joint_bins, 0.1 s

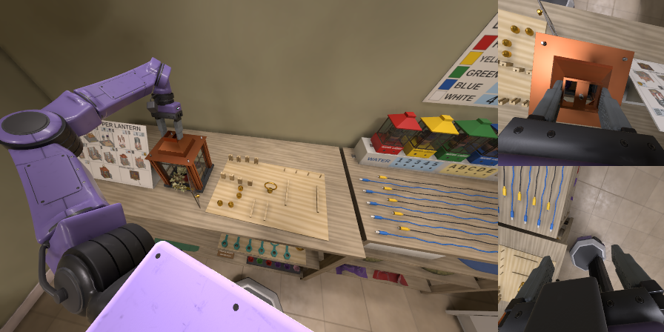R joints 167 17 -22 85 17 -91 48, 462 -479 400, 0 0 -100, -71 -71 0, 94. L joints 140 69 36 76 65 129 148, 448 532 272, -25 -7 -97, -27 96 0, 56. Torso joints 842. Base. Head 26 50. Camera 120 34 693, 58 28 -77, 44 -90 0

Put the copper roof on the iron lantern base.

128 128 128 128 128 128 128 255 127 128 128 128 129 127 128 202 128 128 128 128 128 128
